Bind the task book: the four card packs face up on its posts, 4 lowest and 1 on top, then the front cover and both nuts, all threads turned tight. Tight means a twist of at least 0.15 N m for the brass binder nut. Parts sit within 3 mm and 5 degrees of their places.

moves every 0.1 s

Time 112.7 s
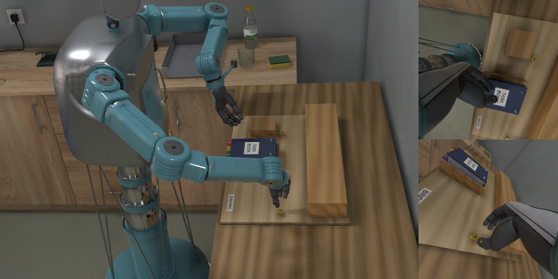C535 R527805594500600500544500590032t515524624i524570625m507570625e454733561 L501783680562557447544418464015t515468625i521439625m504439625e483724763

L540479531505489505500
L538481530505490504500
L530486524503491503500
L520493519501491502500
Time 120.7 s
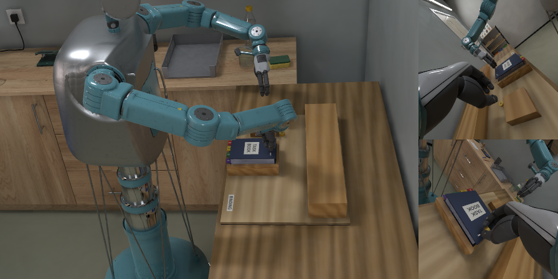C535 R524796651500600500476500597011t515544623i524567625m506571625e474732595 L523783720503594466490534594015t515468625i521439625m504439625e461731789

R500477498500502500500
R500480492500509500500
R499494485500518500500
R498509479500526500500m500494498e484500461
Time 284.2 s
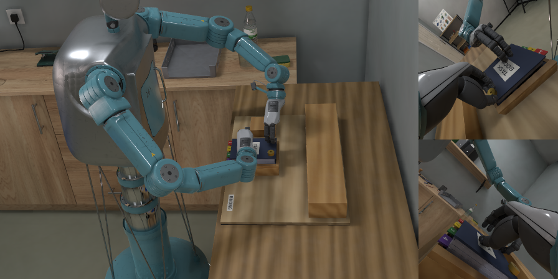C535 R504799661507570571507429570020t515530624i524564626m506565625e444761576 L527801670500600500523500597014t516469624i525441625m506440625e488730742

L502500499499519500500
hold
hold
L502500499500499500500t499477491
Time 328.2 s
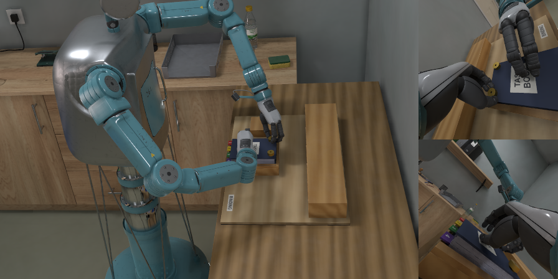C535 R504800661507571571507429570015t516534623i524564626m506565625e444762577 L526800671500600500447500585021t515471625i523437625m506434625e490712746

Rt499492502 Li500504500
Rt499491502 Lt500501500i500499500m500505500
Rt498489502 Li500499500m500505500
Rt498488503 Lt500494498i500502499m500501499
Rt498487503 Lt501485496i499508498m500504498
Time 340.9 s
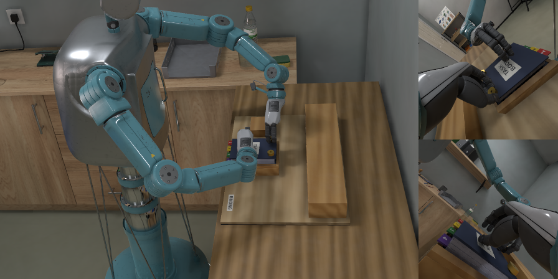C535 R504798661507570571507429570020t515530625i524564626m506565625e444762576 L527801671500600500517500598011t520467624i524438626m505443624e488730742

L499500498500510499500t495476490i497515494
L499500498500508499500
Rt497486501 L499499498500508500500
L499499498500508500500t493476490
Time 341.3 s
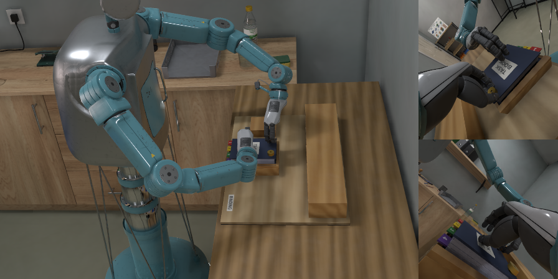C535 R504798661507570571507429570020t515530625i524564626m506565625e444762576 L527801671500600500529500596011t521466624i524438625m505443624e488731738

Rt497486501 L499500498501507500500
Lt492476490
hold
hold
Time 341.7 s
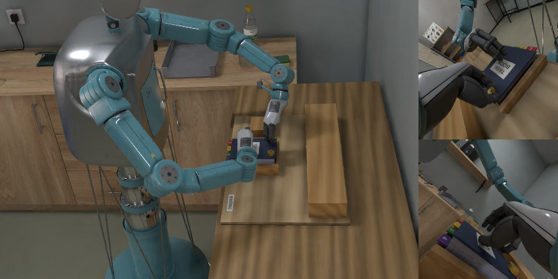C535 R504798661507570571507429570020t516529624i524564626m506565625e444762577 L527801670500600500534500594011t520467624i524438625m505443624e488731736

Rt496486501 L500500500500500500500t491476490
hold
hold
hold
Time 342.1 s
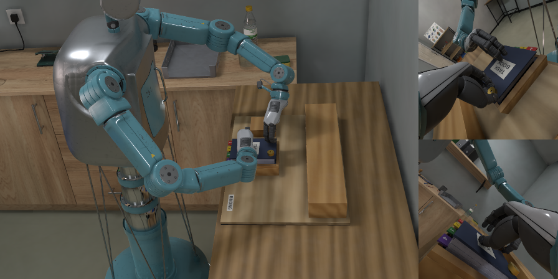C535 R504798661507570571507428570021t515529624i524564626m506565625e444762577 L527801671499600500534501594011t518466624i524438625m505443624e488731736

L500500500500500500500t492477490m501506497
hold
hold
Rt497487501
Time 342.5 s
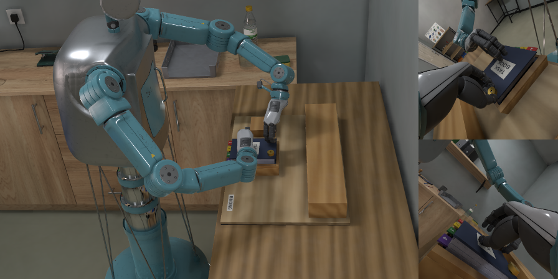C535 R504798661507570571507428570021t515529624i524564626m506565625e444762577 L527801671499600499533501594012t516467624i524438625m506442624e488731737

L500500499501500500500t495484494i498511497m500505498
L500500498501496499500t498495498i499503499m500502499
R501502499 L499497498501493499500t500501500i500499500m500499500
R501493497 L499488498501499499500t500501500i500498500m500498500
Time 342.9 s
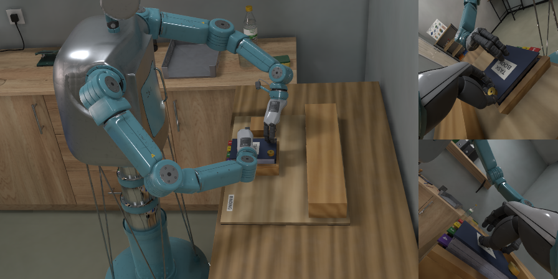C535 R504798661507570571507429570021t515528623i524564626m506565625e444762577 L527801670500600500528500596015t516469624i524437626m505442624e488731739

R501484490t497488502 L500478501500506500500t500501500i500497500m500498500
R502482477496502501500t498493502 L499473511498504500500t500501500i500497500m500498500
R504485465492504502500t501506500 L499475524496497500500t500507500i500493500m500491501
R505488456489505502500t502511499e494473467 L499482539493491501500t500507500m501491501e491492552
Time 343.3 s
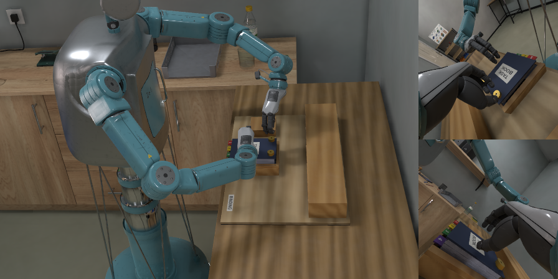C535 R505793654507573568509432572033t512517626i524564626m506565625e442757569 L526792673500600498532502595018t516470624i524434626m505439625e488726746

R506489451488505502500 L498490548491488502500t499500500i499502500m501498500e483498559
R506490447488506503500t502506499 L497494552490487502500m501502500e477502559
R506490447489506503500 L497494552490487501500e472504554
R506490448489505503500 L497494551490487501500e469503549
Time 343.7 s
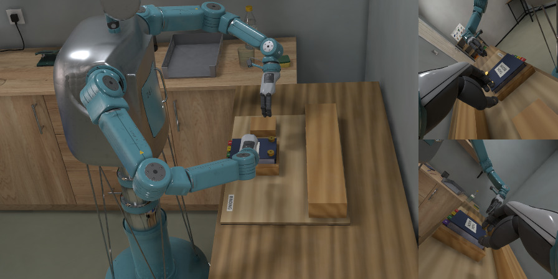C535 R508788630510585552519447583022t515528624i524564626m506565625e439745556 L525787695500599483513517598022t515471624i524435626m506435625e479726770

R506491449488505502500 L496494550490487502500e468502543
R506492450489505502500 L497495548490488502500e469502537
R505492454490505502500 L498495543491490501500e472501529
R504494465492504502500 L498497533494492501500
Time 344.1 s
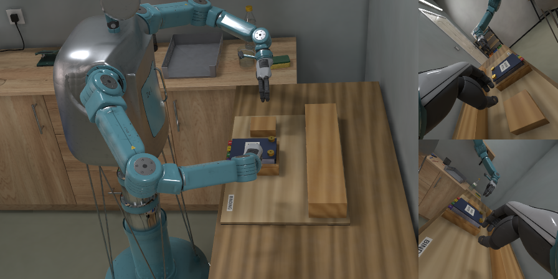C535 R510785609511592538526461588022t515528624i524564626m506565625e436736549 L524784714503595470496531595021t515471624i524435626m506435625e466727786

R503496477494503501500 L499498522496495501500
R502498489497501501500 L499500510498497501500
L500500503
R500500500
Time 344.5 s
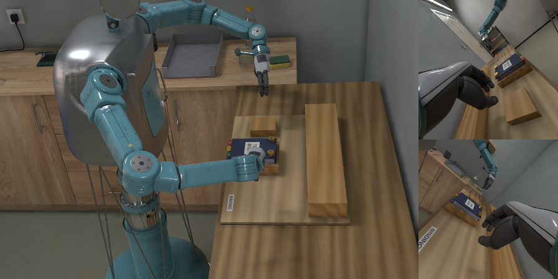C535 R511784603510594532529466589022t515528624i524564626m506565625e435733548 L523783720504594466490534593021t515471624i524435626m506435625e462727789

hold
hold
hold
hold
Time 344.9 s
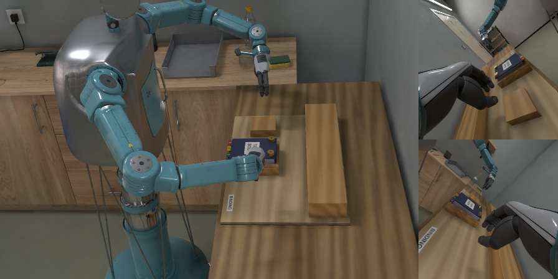C535 R511784603510594532529466589022t515528624i524564626m506565625e435734548 L523784720504594466490534594021t515471624i524435626m506435625e462727789

hold
hold
hold
hold
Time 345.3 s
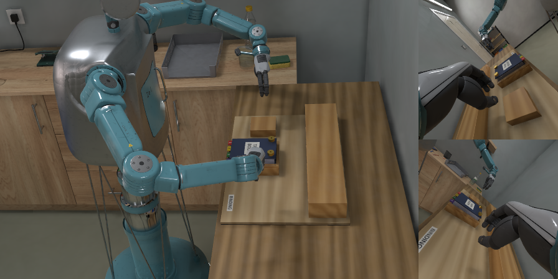C535 R511784603510594532529466589022t515528624i524564626m506565625e435734548 L523784720504594466490534594021t515471624i524435626m506435625e462727789

done
